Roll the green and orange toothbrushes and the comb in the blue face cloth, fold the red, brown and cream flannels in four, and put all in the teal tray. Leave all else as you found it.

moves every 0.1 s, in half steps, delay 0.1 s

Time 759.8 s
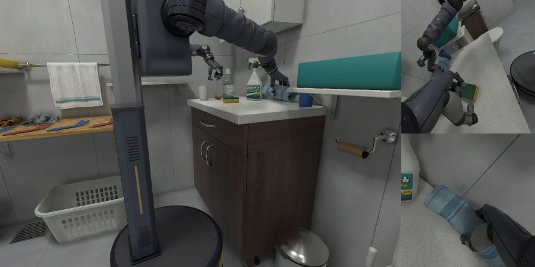C515 R610525536503600501592497538020t516529624i521564624m505564624r488562622l472565609e561471449 L522505568500600500438500578024t517480606i516425608m506457574r490460566l478461559e431451589

hold
hold
hold
R496492499
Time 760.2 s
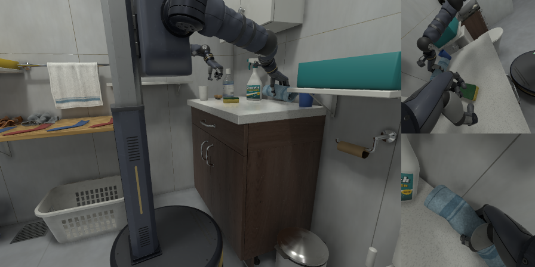C515 R610525536503600501592497538020t516529624i521564624m505564624r488562622l473565609e561471449 L522505568500600500438500578024t517480606i516425608m506457574r490460566l478461559e431451589

R494484498
R490468497500498497500e512478487
R484456496
R481446492501500498500
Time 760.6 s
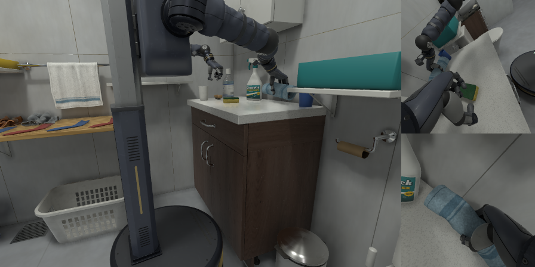C515 R608520536504600501592496539020t516529624i521564624m505564624r488562622l473565609e564467447 L522505568500600500438500578024t517480606i516425608m506457574r490460566l478461559e431451589

R479440492
R481438489
R484440484498498499500
R493444473500498497500
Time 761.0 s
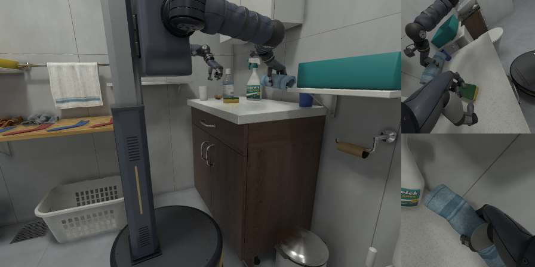C515 R604505533505600502592494539020t516529624i521564624m504564624r488562622l473565609e567462442 L522505568500600500438501578024t517480606i516425608m506457574r490460566l478461559e431451589

R497448463
R501454454498500499500
R503456451e519476457
R503456451498500499500e517474456
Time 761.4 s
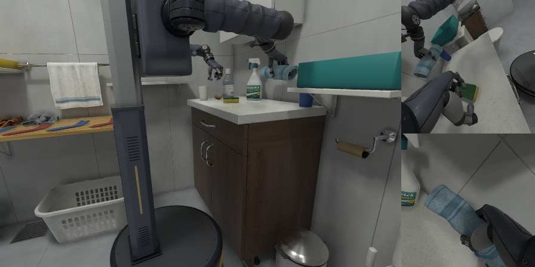C515 R604495524507600502592493540020t516529624i521564624m504564624r488562622l473565609e571458433 L522505568500600500438501578024t517480606i516425608m506457574r490460566l478461559e431451589

R505454449500498497500e517474453
R505456449498498499500
R509458447498500499500
R510462448498500499500
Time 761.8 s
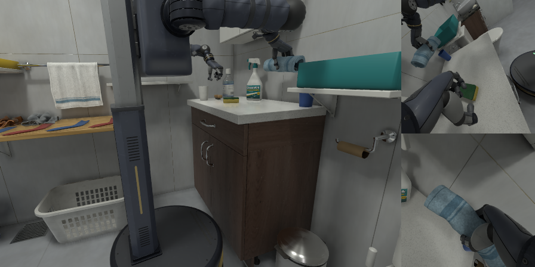C515 R605485513509600501591491540020t516529624i521564624m504564624r488562622l473565609e575453422 L522505568500600500438501578024t517480606i516425608m506457574r490460566l478461559e431451589

R511466447498498499500
R519470447498498499500
R525478444498500499500
R528484444498500499500
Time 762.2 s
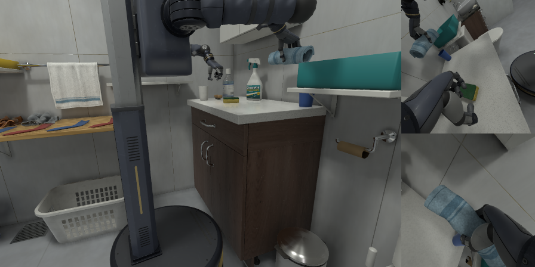C515 R609479503510599501591491541020t516529624i521564624m504564624r488562622l473565609e576451411 L522505568501600500438501578024t517480606i516425608m506457574r490460566l478461559e431451589

R531486443
R534488443498500499500e499490453
R534488443497500498500 Le500500500
R534486443
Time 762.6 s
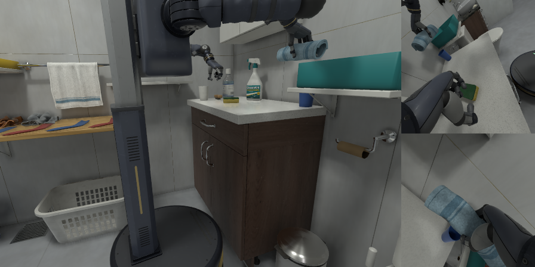C515 R617476488512599499591490541020t516529624i521564624m504564624r488562622l473565609e576449401 L522505568500600500438500578024t517480606i516425608m506457574r490460566l478461559e431452589

R534486443498498499500
R533492440
R534490443
R534492443498500499500
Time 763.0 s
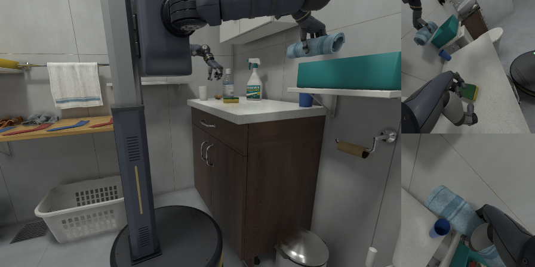C515 R624474477512599498590490542020t516529624i521564624m504564624r488562622l473565609e575449391 L522505568500600500438500578024t517480606i516425608m506457574r490460566l478461559e431451589

R534492443
R532496442500498497500
R532500442
R533502440
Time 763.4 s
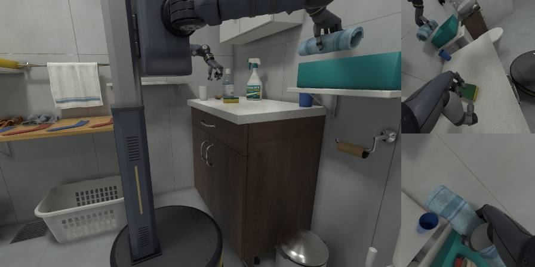C515 R631473465514599498590489543020t516529624i521564624m504564624r488562622l472565609e573451382 L522505568500600500438501578024t517480606i516425608m506457574r490460566l478461559e431451589

R533502440
R532502442498500499500
R532502442
R532502442500498497500
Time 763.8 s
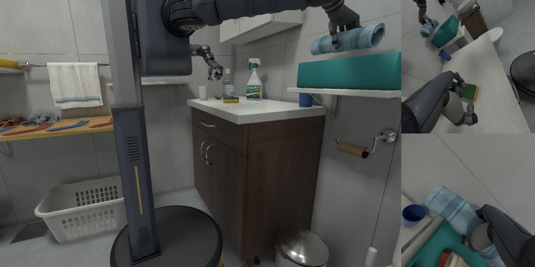C515 R639474450514599497589489543020t516529624i521564624m504564624r488562622l473565609e570452375 L522505568500600500438500578024t517480606i516425608m506457574r490460566l478461559e431451589

R532502442e488500469
R530506441e488498472
R529510442e488504472
R528516444e489506475
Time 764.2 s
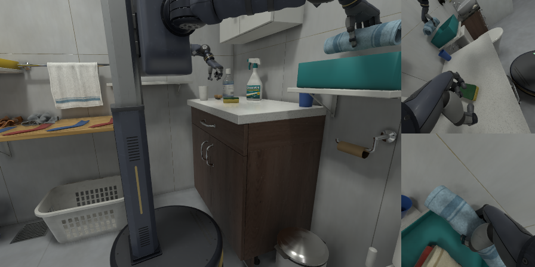C515 R646475439515599498589488544020t516529624i521564624m504564624r488562622l472565609e568452368 L522505568500600500438500578024t517480606i516425608m506457574r490460566l478461559e431451589

R526520447
R521522454
R516524460
R511518474
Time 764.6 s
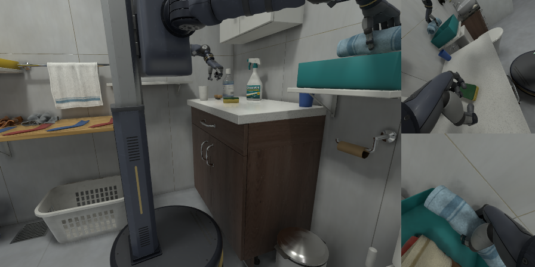C515 R651480428515599498589488544020t516529624i521564624m504564624r488562622l472565609e565454364 L522505568500600500438500578024t517480606i516425608m506457574r490460566l478461559e431451589

R507512483
hold
R500500500
hold
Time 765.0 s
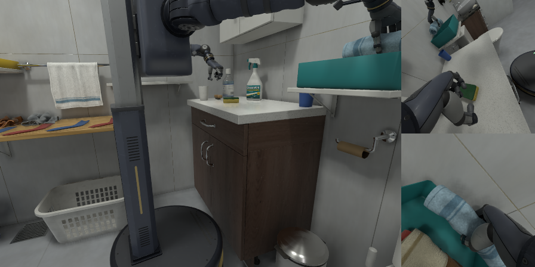C515 R653482424515599498589488544020t516529624i521564624m504564624r488562622l472565609e565455363 L522505568500600500438500578024t517480606i516425608m506457574r490460566l478461559e431451589

R500500500
hold
R500500500500498500500
hold
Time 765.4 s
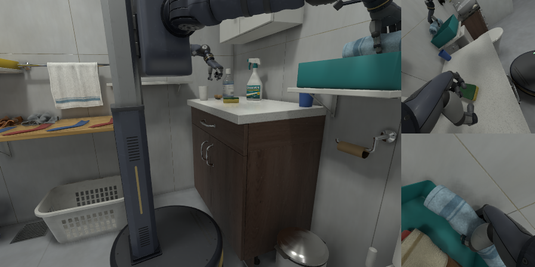C515 R653482424515599498589487544020t516529624i521564624m504564624r488562622l472565609e565455363 L522505568500600500438500578024t517480606i516425608m506457574r490460566l478461559e431451589

hold
hold
hold
R497502500
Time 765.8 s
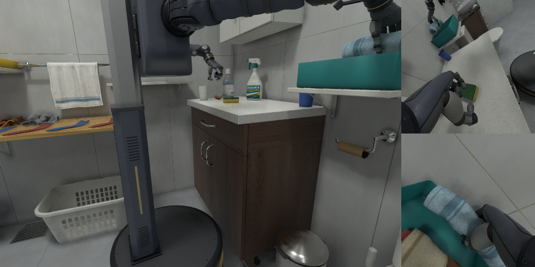C515 R653482425515599498589487545020t516529624i521564624m504564624r488562622l472565609e565455363 L522505568500600500438500578024t517480606i516425608m506457574r490460566l478461559e431451589

R499508502
R499516504
R498522506
R497528508
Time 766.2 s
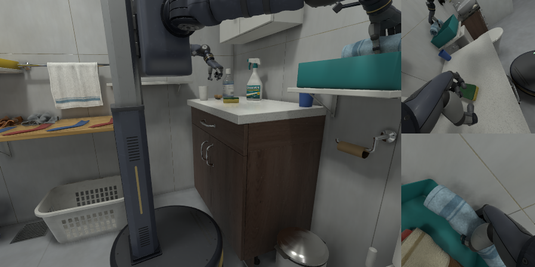C515 R652485425515599498589488545020t516529624i521564624m504564624r488562622l472565609e565456363 L522505568500600500438500578024t517480606i516425608m506457574r490460566l478461559e431451589

R498530506
R499532504
R499532504
R499534502
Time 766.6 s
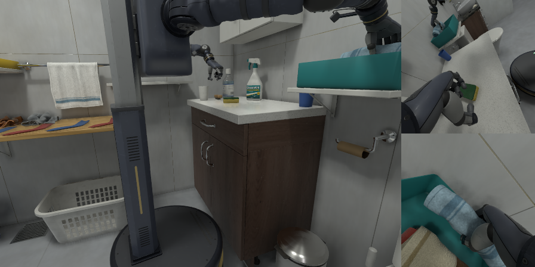C515 R652493427515599498589487545020t516529624i521564624m504564624r488562622l472565609e565459363 L522505568500600500438500578024t517480606i516425608m506457574r490460566l478461559e431451589

R500534500
R500530500
R500526500
R500518500
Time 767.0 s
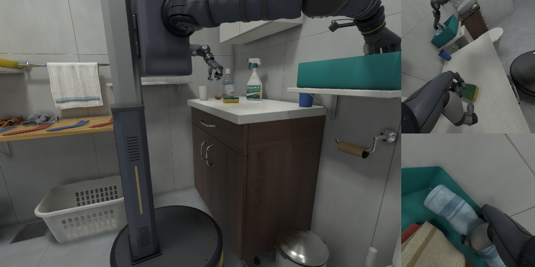C515 R652499427515599498589487545020t516529624i521564624m504564624r488562622l472565609e564462363 L522505568500600500438500578024t517480606i516425608m506457574r490460566l478461559e431451589

R500512500
hold
hold
hold
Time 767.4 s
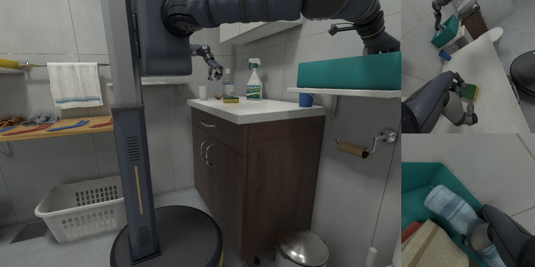C515 R652501427515599498589487545020t516529624i521564624m504564624r488562622l472565609e564462363 L522505568500600500438500578024t517480606i516425608m506457574r490460566l478461559e431451589

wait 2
R498502499
R498506499
R500508500
R499510502
R499510502
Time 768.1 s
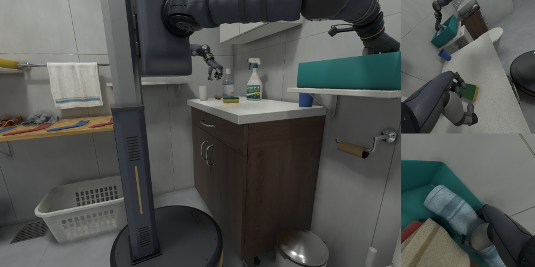C515 R652502427515599498589487545020t516529624i521564624m504564624r488562622l472565609e564463363 L522505568500600500438500578024t517480606i516425608m506457574r490460566l478461559e431451589

R500510500499500502500
R500510500
R498512499
R498510499e498494496
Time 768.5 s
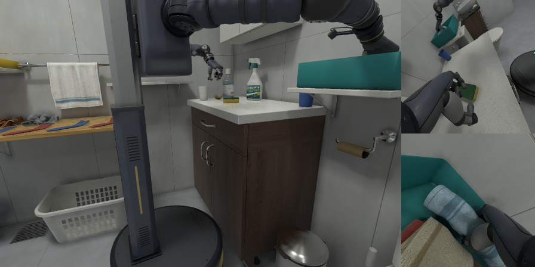C515 R652505427514599497589488545020t516529624i521564624m504564624r488562622l472565609e564464363 L522505568500600500438500578024t517480606i516425608m506457574r490460566l478461559e431451589

R500508500e502498501
R500508500e500500500
R500510500e500500500
R500504500500502500500e500500500
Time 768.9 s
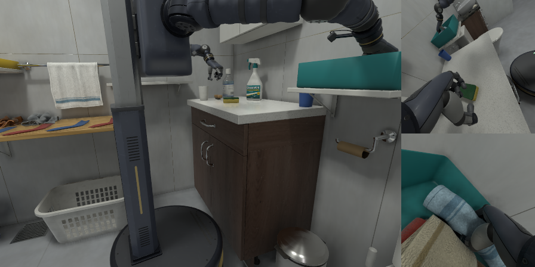C515 R652507427515599497589488545020t516529624i521564624m505564624r488562622l472565609e564463363 L522505568501600500438500578024t517480606i516425608m506457574r490460566l478461559e431451589

R500502500e498500499
Re498500499
hold
hold
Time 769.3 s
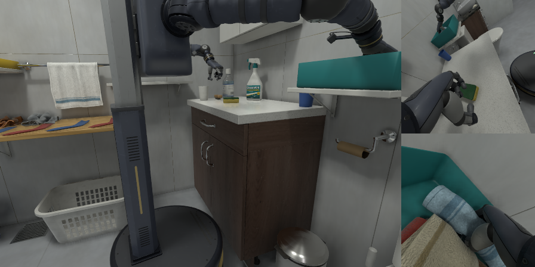C515 R652508427515599497589488544020t516529624i521564624m504564624r488562622l472565609e564463363 L522505568501600500438500578024t517480606i516425608m506457574r490460566l478461559e431451589

hold
hold
hold
hold
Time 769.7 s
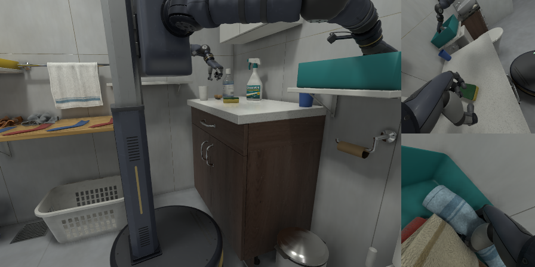C515 R652508427515599497589488544020t516529624i521564624m504564624r488562622l472565609e564463363 L522505568500600500438500578024t517480606i516425608m506457574r490460566l478461559e431451589

hold
Rt500511497
Rt500507498i500498500m500502501r500502500l500501500
Rt499499500i500503501m500505501r500506500l500505500
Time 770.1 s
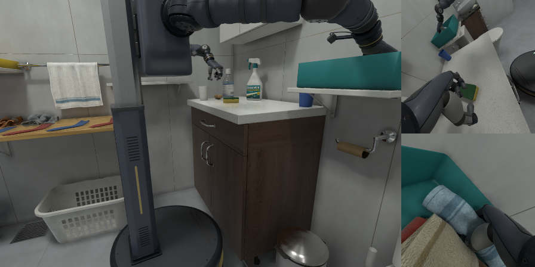C515 R652508427515599497589488544020t516529624i521564624m504564624r488562622l473566609e564463363 L522505568500600500438500578024t517480606i516425608m506457574r490460566l478461559e431451589

Rt499494500i500506501m500506501r500509500l500507500
Rt499494501i500506501l500506500
Rt499495500i500505500l500504500
Rt499496500i500502500
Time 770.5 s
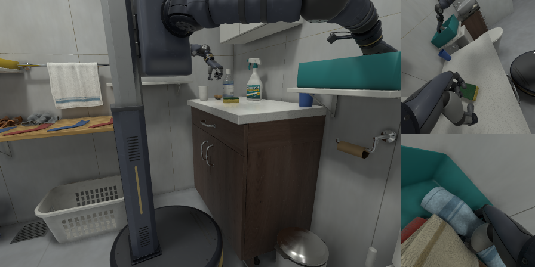C515 R652508427515599497589488544031t515524624i521570626m504570625r488571622l473573609e564463363 L522505568500600500438500578024t517480606i516425608m506457574r490460566l478461559e431451589

Rt500494500i500503500m500503500r500503500l500503500
Ri500502500
Rt500492501i500504500m500505500r500504500l500504500
R500500500501500498500t500492501i500503500r500503500l500503500
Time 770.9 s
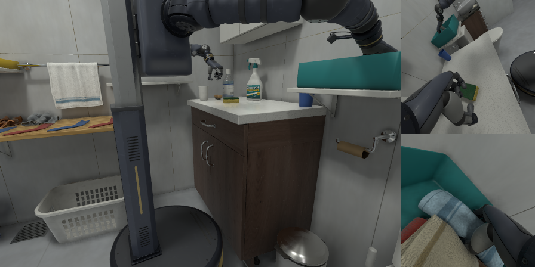C515 R652507427515599497589488544039t515520624i521574625m504574625r488574622l473576609e564463363 L522505568500600500438500578024t517480606i516425608m506457574r490460566l478461559e431451589

R498500499501502498500t500491500i500504500m500504500r500504500l500504500
R500502497501504498500t500491500i500504500m500504500r500504500l500504500
R500502497501504498500t500491500r500504500
R498502499501504498500t500490500i500504500m500505500r500505500l500504500
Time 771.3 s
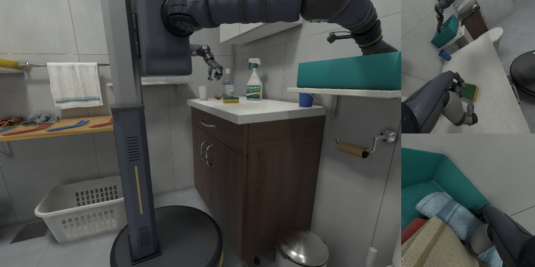C515 R652507427516599498590487542050t515514624i521578625m504579625r488579622l473581609e564463363 L522505568500600500438500578024t517480606i516425608m506457574r490460566l478461559e431451589

R498502499501504498500t500490500i500504500l500504500
R498504499501504498500t501489499i500505500m500505500r500504500l500505500
R498504499500504497500t501490499i500504500m500504500r500504500
R498504499500504497500t501487499i500505500m500505500r500505500
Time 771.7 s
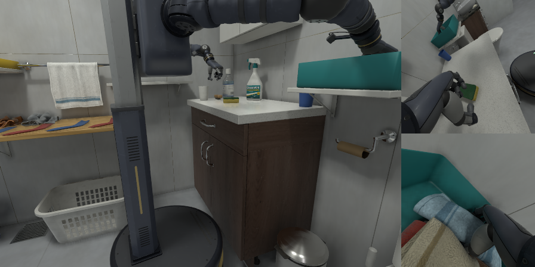C515 R652507427517599498591485539059t514509624i521583625m504583625r488583622l473587609e564463362 L522505568500600500438500578024t517480606i516425608m506457574r490460566l478461559e431451589

R498504499500504500500t502489499l500501500
R498506499500504500500l500501500
Rt502492500l500502500
Rt502494500
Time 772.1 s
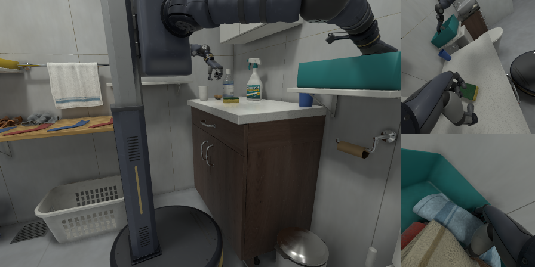C515 R652507427517598498592485537069t514503623i521587625m504587625r488588622l473589609e564464362 L522505568500600500438500578024t517480606i516425608m506457574r490460566l478461559e431451589

Rt502495500
Rt502495500
hold
Rt502496500i500501500m500501500r500501500l500501500
R499504502
R499502502
R500496500
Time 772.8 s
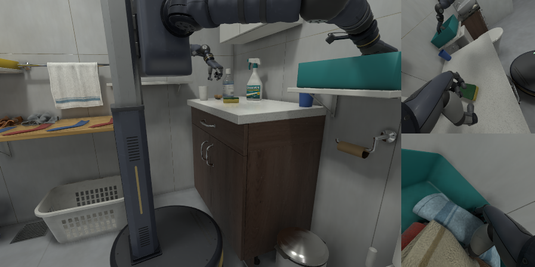C515 R652507427517598497592485537069t515504624i521588625m504588625r488588622l473590609e564463363 L522505568500600500438500578024t517480606i516425608m506457574r490460566l478461559e431451589

R500490500t502496500
R499482502t501499500
R499478502
R500476500t500503500
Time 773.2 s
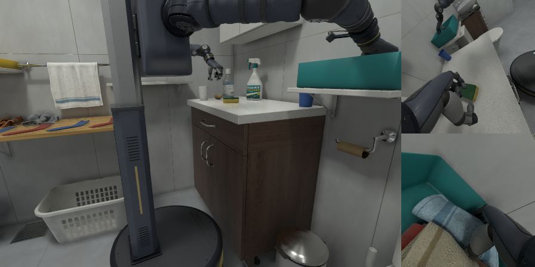C515 R652504427518598498592485537072t516501624i521588625m504588625r488588622l473589609e564463362 L522505568500600500438500578024t517480606i516425608m506457574r490460566l478461559e431451589

R500474500t499504500
R500474500
R498474499
R498474499
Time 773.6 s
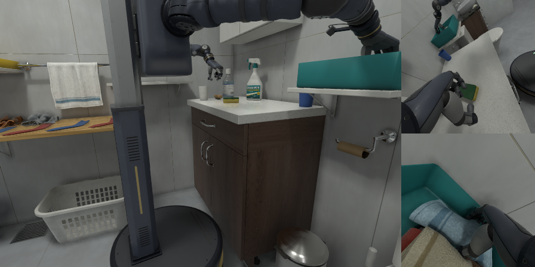C515 R652498427518598498592485537069t515504624i521588625m504588625r488589622l473589609e564461362 L522505568500600500438500578024t517480606i516425608m506457574r490460566l478461559e431451589

R500472500
R498472499
R496474499
R496476499502500501500
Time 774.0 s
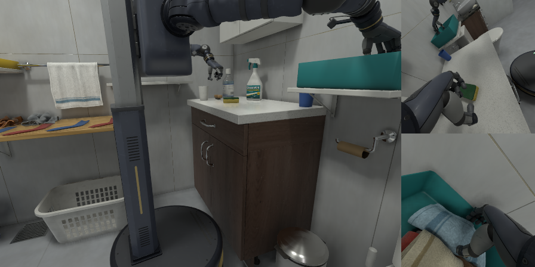C515 R652493427518598498592484537068t515505624i521588625m504588625r488589622l473589609e564459362 L522505568500600500438500578024t517480606i516425608m506457574r490460566l478461559e431451589

R495476496
R495474496
R494474498500498503500
R492476497
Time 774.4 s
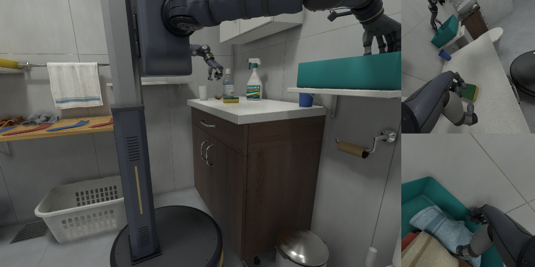C515 R651487426517599499592485537068t515505624i521588625m504588625r488589622l473589609e564457362 L522505568500600500438500578024t517480606i516425608m506457574r490460566l478461559e431451589

R492476497500500503500
R491476496
R488478496502500504500
R486478495501500506500
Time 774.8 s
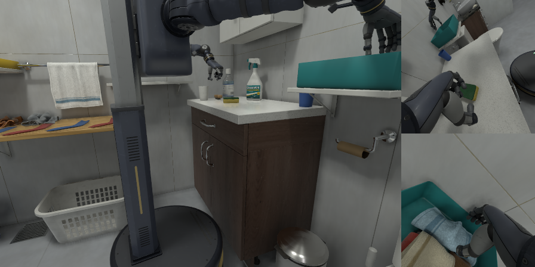C515 R648482425514599499592487537068t515505624i521588625m504588625r488589622l473589609e564456361 L522505568500600500438500578024t517480606i516425608m506457574r490460566l478461559e431451589

R486478495501500506500
R486480495
R488484496500500503500
R491486496500500503500
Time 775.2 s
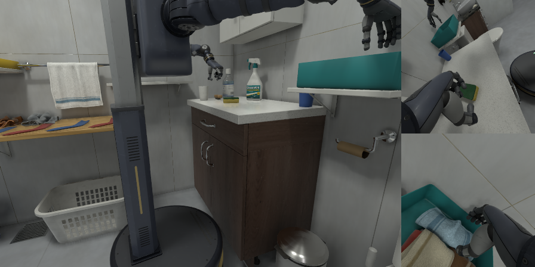C515 R645477424511599500592490537068t515505624i521588625m504588625r488589622l473589609e563454360 L522505568500600500438500578024t517480606i516425608m506457574r490460566l478461559e431451589

R492488497500500503500
R494492498
hold
R500498500
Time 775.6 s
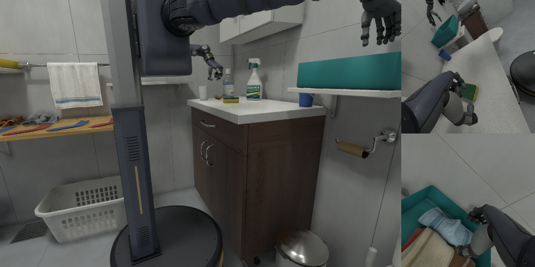C515 R644476424510599500592491537068t515505624i521588625m504588625r488589622l473589609e563454360 L522505568500600500438500578024t517480606i516425608m506457574r490460566l478461559e431451589

R500498500
hold
hold
R495498496500500503500t500492500i500509500m500509500r500509500l499508497
R489494492500502503500t500484499i500517499m500517500r500514500l499513494
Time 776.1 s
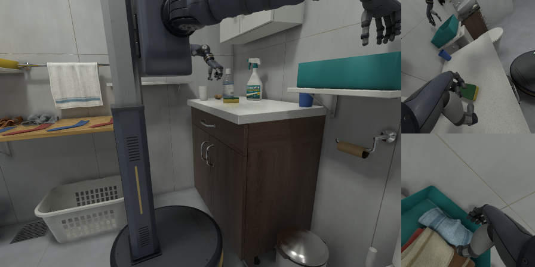C515 R644475424510600500592491537069t515504624i521588626m504588625r488589622l473590609e563454360 L522505568500600500438500578024t517480606i516425608m506457574r490460566l478461559e431451589

R477490484500508503500t500485498i500516498m500516500r500516499
R466486478499512504500l500507496e483488476
R455480473501514506500t500497499l499506497 Le500502500
R446476466500516507500m500501500
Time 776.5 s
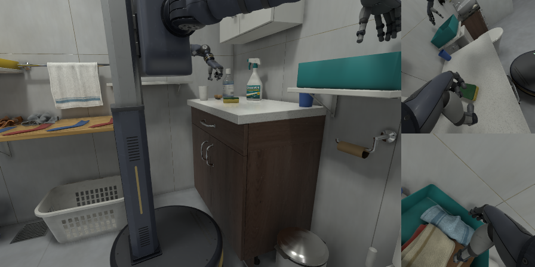C515 R637472419507600500595494529096t515488623i521606624m504606625r488606621l473600604e559452355 L522505568500600500438500578024t517480606i516425608m506457574r490460566l478461559e431451589

R444476462500518507500e473488469
R444474462500520507500
R441474462500520510500
R441472462500520510500
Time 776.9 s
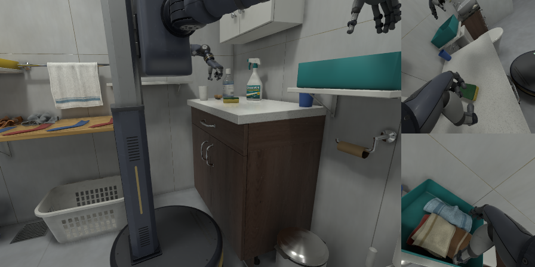C515 R625468412502600499599498517096t515488623i521606624m504606625r488606621l472604602e553450348 L522505568500600500438500578024t517480606i516425608m506457574r490460566l478461559e431451589

R441472462501518508500
R441474462500518507500
R442474461499518509500
R445476463500518510500
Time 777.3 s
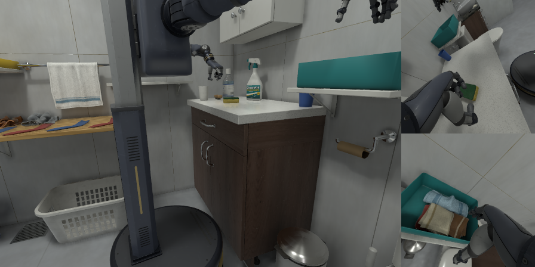C515 R611461402496600500600504501096t515488623i521606624m504606625r488606621l472605602e548449342 L522505568500600500438500578024t517480606i516425608m506457574r490460566l478461559e431451589

R452480471500516507500
R463484476499512504500
R474488484499508504500
R485492489499504504500
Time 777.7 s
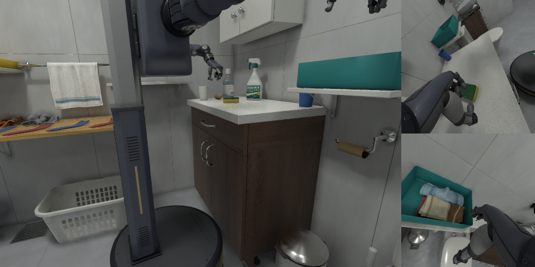C515 R602458397492600501599508491096t515488623i521606624m504606625r488606621l472605602e544448340 L522505568500600500438500578024t517480606i516425608m506457574r490460566l478461559e431451589

R494496495500502503500
hold
hold
hold
